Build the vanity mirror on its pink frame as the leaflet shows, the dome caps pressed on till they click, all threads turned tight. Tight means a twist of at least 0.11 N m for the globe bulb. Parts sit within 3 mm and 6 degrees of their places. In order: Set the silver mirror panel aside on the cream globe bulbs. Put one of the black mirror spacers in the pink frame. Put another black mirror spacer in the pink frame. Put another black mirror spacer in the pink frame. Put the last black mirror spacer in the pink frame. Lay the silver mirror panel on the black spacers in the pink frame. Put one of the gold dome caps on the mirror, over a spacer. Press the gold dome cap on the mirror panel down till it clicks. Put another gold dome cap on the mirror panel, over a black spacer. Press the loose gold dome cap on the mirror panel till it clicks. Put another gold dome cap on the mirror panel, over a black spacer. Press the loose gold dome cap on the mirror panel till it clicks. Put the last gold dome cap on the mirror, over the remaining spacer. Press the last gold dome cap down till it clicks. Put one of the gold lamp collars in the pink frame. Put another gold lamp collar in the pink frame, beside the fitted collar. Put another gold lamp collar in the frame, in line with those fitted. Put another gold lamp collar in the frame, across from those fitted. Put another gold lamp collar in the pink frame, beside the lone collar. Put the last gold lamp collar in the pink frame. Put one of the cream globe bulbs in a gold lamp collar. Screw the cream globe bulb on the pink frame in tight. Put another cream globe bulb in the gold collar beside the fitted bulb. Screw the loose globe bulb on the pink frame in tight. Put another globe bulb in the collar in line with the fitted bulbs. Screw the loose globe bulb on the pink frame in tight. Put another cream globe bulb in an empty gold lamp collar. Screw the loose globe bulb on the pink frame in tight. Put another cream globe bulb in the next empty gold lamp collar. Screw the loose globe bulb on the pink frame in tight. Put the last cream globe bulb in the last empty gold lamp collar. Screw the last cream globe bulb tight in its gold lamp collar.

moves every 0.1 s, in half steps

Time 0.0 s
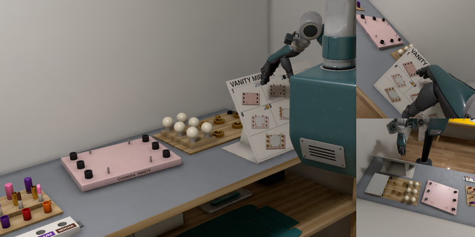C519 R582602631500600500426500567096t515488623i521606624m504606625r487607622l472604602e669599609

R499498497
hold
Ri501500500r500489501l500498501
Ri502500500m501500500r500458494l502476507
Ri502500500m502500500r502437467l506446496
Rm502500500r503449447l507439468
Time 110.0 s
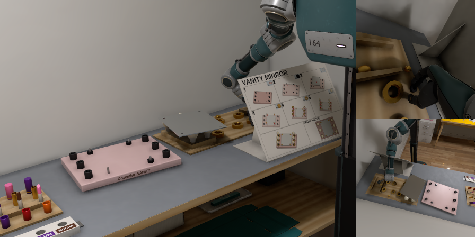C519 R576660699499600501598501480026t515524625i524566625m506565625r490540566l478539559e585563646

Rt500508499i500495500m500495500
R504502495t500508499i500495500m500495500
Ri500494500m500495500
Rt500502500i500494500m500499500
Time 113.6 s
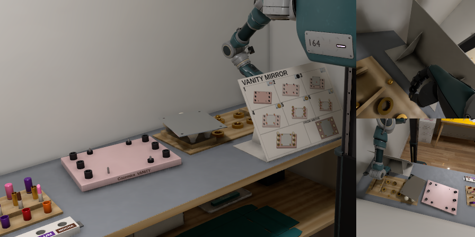C519 R576633698500600501577500436015t515530625i524560626m506560625r490542556l478541551e583536654

R456498464500472500500e500488500
R444498456500464500500e489478502
R427496445500452500500
R411498435500444500500
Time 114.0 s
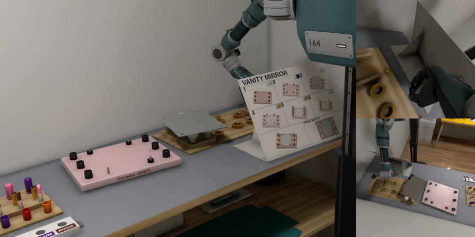C519 R565633690500600500590500457015t515530625i524560626m506560625r490542556l478541551e581530654

R401498427500438500500
R398498424500436500500t500509498i499495498m500496499r500501499l500501500
R397498421500434500500
R397498421500434500500
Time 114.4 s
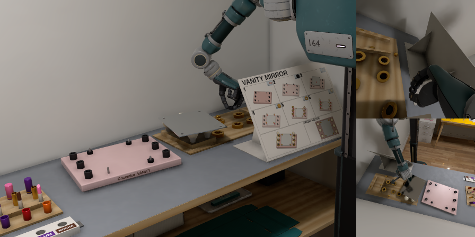C519 R545633676500600500600500500015t515530625i524559625m506560625r490543556l478542551e569524654

R397500421500434500500
R397498421500434500500
R397498421500432500500
R396498423500432500500e422516481
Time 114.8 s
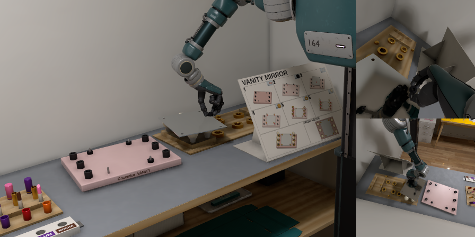C519 R524633660500600500589500546015t514530625i524559625m506560626r490543556l478542551e554522652

R396500423500432500500e427520479
R395500422500434500500
R396500423500434500500
R396500423500434500500
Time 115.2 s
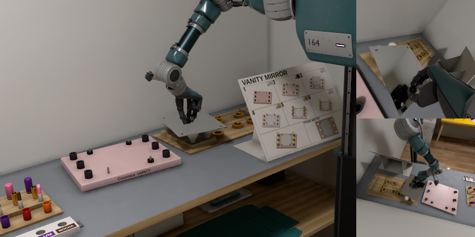C519 R502633645501600500558500581015t514530625i524559625m506560626r490543556l478542551e538526647

R396500423499432502500
R396502423499432502500
R398502424499432502500
R398502424501434503500
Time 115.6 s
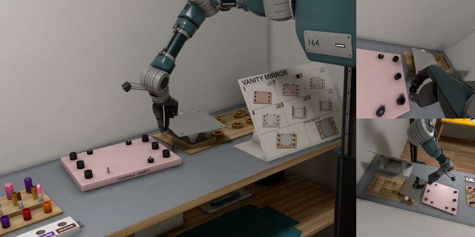C519 R481634629501600499514501599015t514530625i524559625m506560626r490543556l478542551e525529640

R398504424501434503500
R398508424500434500500
R398510425500432500500
R399510426499432502500
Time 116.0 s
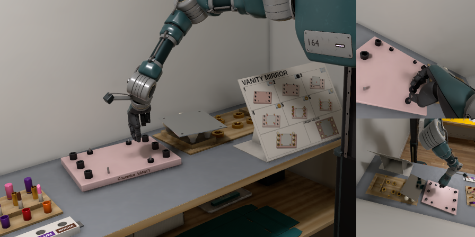C519 R460636614501600499467501594015t514530625i524559625m506560626r490543556l478542551e515532631

R405514428499436502500e454512451
R413520435501442503500e454512446
R426528447501452503500
R446536461499464502500
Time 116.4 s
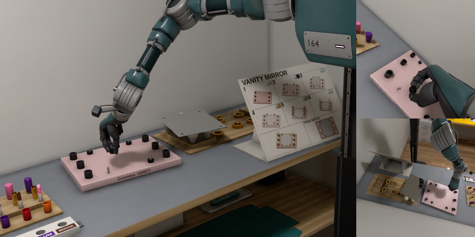C519 R443640601501600500434501576015t514530625i524559625m506560626r490543556l478542551e506535620

R474538479499480502500
R492534493
R503520499
hold
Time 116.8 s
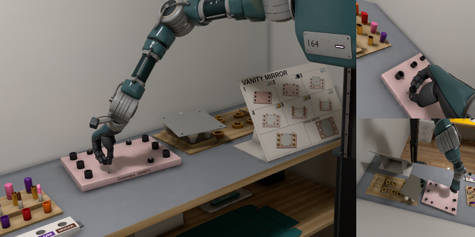C519 R437647597501600500425500567015t514530625i524559625m506560626r490543556l478542551e503539615

hold
hold
R504500501
R504502501t502510498m500495498
R506512502
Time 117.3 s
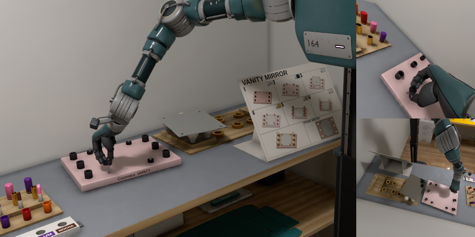C519 R437648597500600500426500567015t514530625i524559625m506560626r490543556l478542551e503539615

R507524503
R507534503
R504534501
R503526499
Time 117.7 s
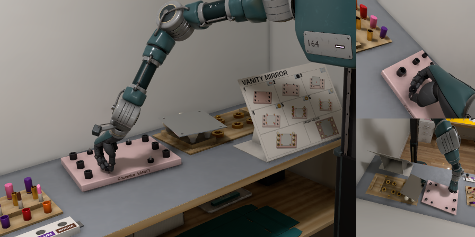C519 R438654598500600500426500567015t515530625i524559625m506559625r490543556l478542551e501542612

R503516499
R503506499500500500500
hold
hold
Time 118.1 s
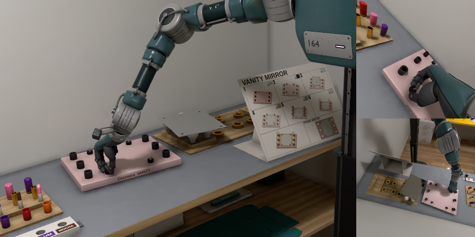C519 R438656598501600500426501567014t515530625i524559625m506559625r490543556l478542551e501543611

hold
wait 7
Rt500510497m500496498
hold
hold
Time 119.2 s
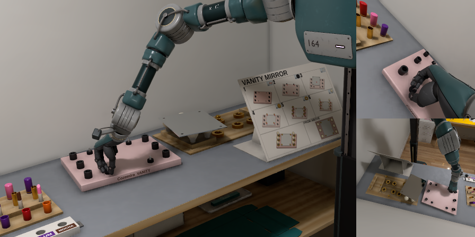C519 R438656598501600499426501567014t515530625i524560625m506560625r490543556l478542551e501544611

hold
hold
hold
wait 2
Rt500505499i500498499m500497499
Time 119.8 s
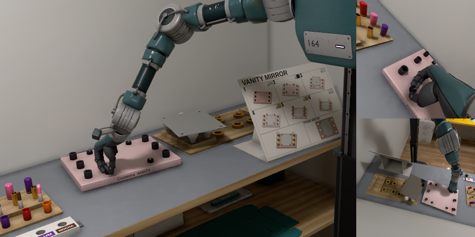C519 R438656598501600499426501567014t515530624i524560625m506560625r490543556l478542551e501544611

Rt500499500i500499500m500499500
Ri500501500m500501500
Rt500498500i500502500m500502500
Rt500498500i500502500m500503500
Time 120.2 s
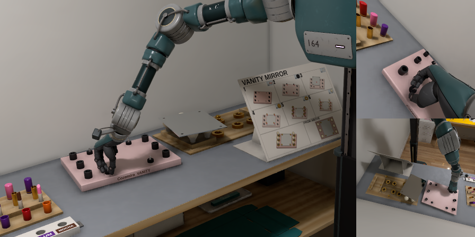C519 R438656598501600500426501567018t515529624i524562625m506562626r490543556l478542551e501544611

Rt500497500i500503500m500503500
Rt500491500i500508500m500509500r500499504l501498502
Rt500491500m500508500l500499503
Rt500491500r500498507l501498506
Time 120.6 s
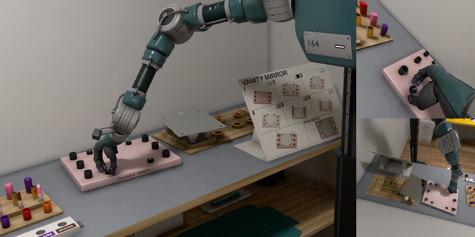C519 R438656598501600500426501567032t515522624i524569625m506569625r490542559l478541553e501544611

Rt500494500i500502500l500500504
Rr500500504l500500502
Rm500501500r500500502l500500502
R504490501t500502500r500499503l501499503
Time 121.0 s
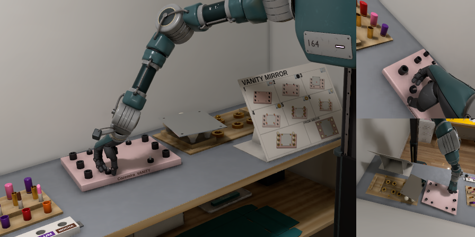C519 R438656598501600500426501567037t515518624i524570625m506570625r490541564l478540557e501544611

R502476501t500504500i500499500m500499500r500499502
R506456502498496499500t501509499i499497499m500496499r500500499l501500500
R512438502497490497500t501509499i499496499r500500497l501500497e521458542
R527436512492476488500t500500501i500501500m500501500r500500501l500500501
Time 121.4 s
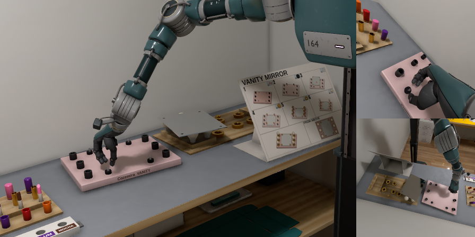C519 R439647598502600498422503563025t516527623i523567624m506567624r490540564l479539557e504539617

R549448523487456478500t499498501l500500502
R565464533483442470500i501503501r500500502l500500502
R565474531486438469500
R561482525488440470500i500501500
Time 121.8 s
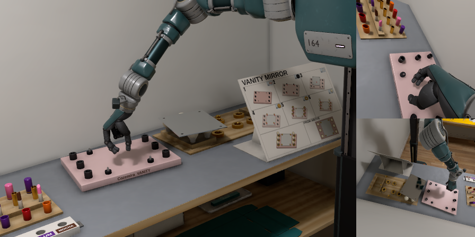C519 R450640603521598493408522534031t515524625i524570625m506570625r490540566l479539560e515531632

R562490523491438467500
R566492524496436464500
R571494527501432464500
R578496527504428461500
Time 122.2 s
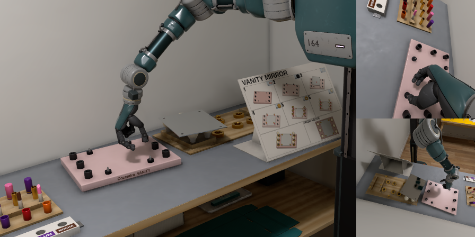C519 R466638610546588508413547487031t515524625i524570625m506570625r490540566l479539560e521530637

R584498527509424459500
R586500526515422459500
R586502526523420462500
R587502524528422466500
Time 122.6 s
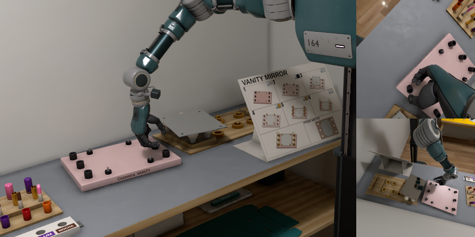C519 R483638617554570546446571455031t515524625i524570625m506570625r490540566l479539560e521530636

R591504525531422469500
R593504526535424475500
R594504529537424480500
R596504529540424485500
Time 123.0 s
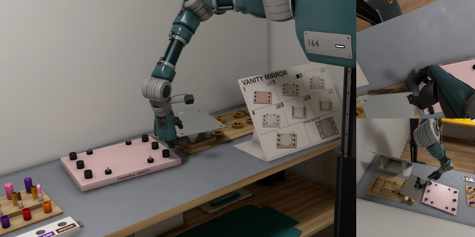C519 R500638624528547584485588456031t515524625i524570625m506570625r490540566l479539560e521531636

R595506531542426490500
R591506530541428494500
R581504528537434499500
R570504524531444503500e489534485
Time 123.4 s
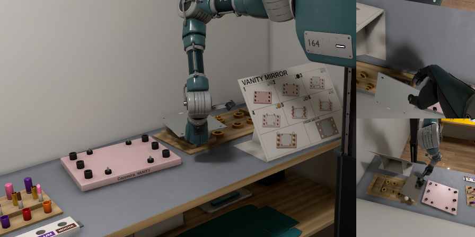C519 R516638631484522596504598479031t515524625i524570625m506570625r490540566l479539560e518534634

R553504518521458506500e493534489
R542502514516470504500e498530493
R525500507509480504500e501520496
R514500503506490502500
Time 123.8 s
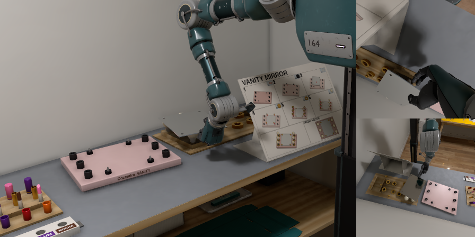C519 R522638634465512593504599489031t515524625i524570625m506570625r490540566l479539560e517540632

hold
hold
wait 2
R502500501
R503500503
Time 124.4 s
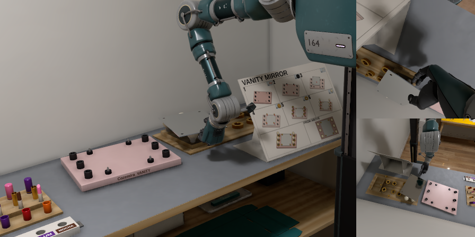C519 R522638634465511593504599490031t515524625i524570625m506570625r490540566l479539560e517541632

hold
hold
hold
R499512504504500501500t500503500i500498500m500498500
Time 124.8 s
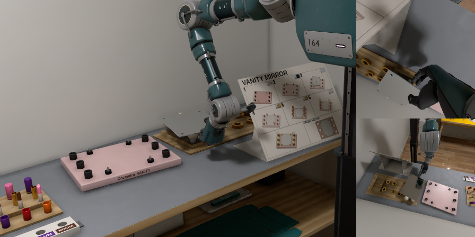C519 R522638634465511593504599490031t515524625i524570625m506570625r490540566l479539560e517541632

R496524509509500504500t500506500i500496500m500495500
R493534519513500505500i500496500
R490534526513500505500i500496500m500496500
R490522533509500504500t500503499i500499500m500499500
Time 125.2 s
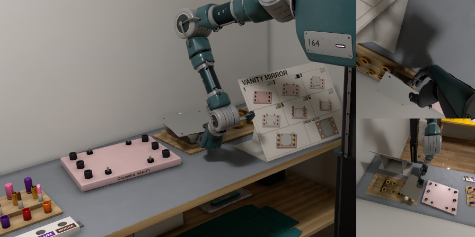C519 R521643637464504593502600496022t515529625i524567625m506566625r490540566l479539560e515548627

R489508534t501507498i500497499m500497499r500501498l500500498
R493500531t500500499i499500500m500499500r499500500l500499500
R493498523t500503500i500498500m500498500r500500499l500500499
R498498512t500504499i500497500m500498499r500500497l500500498
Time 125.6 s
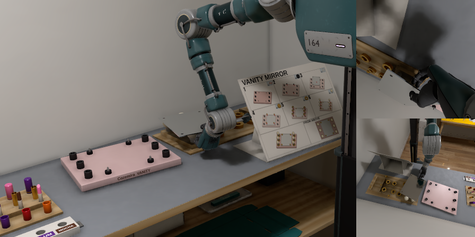C519 R519645644465501593501600499017t515532623i523565625m506563625r490540565l479539559e516547629

Rr500500497l501501497
Rt500496501i500500501m500501501r500500502l500500501
Ri500502501r500500502l500500502
Rm500502501r500500502
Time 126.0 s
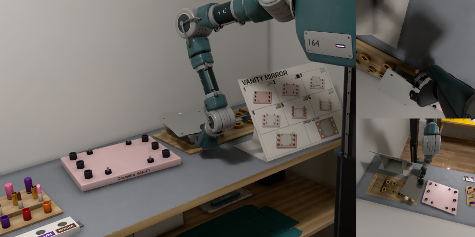C519 R518645645464501593501600499014t515534623i524563625m506563625r490540564l479539558e516546629

Rt500503501i500494500m500495500r500500501l500500501
hold
Rt500505500i500493500m500495500
Rt500506500i500493500m500495500
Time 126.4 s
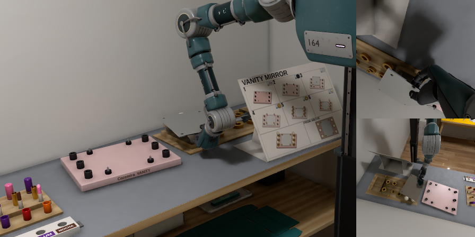C519 R518645645464501593501600499008t515535625i524558626m506559625r490540566l478539559e516546629

Rt500505500i500493500m500495500
Rt500505500i500494499m500495500
R500496500504500501500t500504500
R500492500507500503500t501516493i498490496m499494496r500500499l501500499
